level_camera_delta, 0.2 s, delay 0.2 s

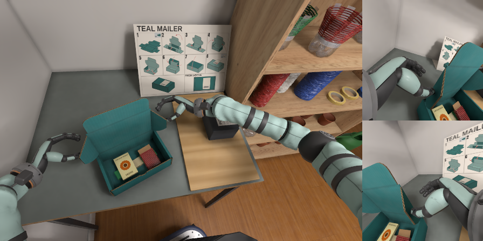R -9 502 365, -79 42 -44, -49 0 87, 42, tips 13 12 104, 18 67 105, 4 67 105. L -245 503 232, 79 42 44, 49 0 -87, 43, tips 12 -11 105, 18 -67 105, 3 -67 105. Base. Camera 654, 9 82 56, 99 -11 0

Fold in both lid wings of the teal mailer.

R491500499500497500492t500505500i500495500m500495500 L505500500500497500491t500494499i500505500m500505500 B500500500
